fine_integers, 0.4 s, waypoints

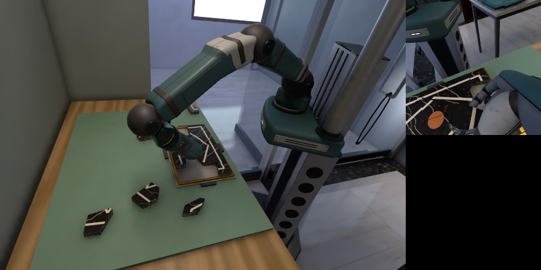R 384 342 92, 18 -72 -67, -93 10 -36, 26, tips 14 17 124, 15 72 125, 7 45 62. Base. Camera 261 866 515, 13 -82 -56, -97 -23 11
38380,34173,9183,15894,-20699,10598,2619,1420,1745,12395,1485,7196,12504,668,4531,6236,0,0,0

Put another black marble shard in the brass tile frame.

32826,34760,8332,20360,-15347,7971,1120,1513,2719,12245,1612,6150,12297,670,4534,6227,1,1,2
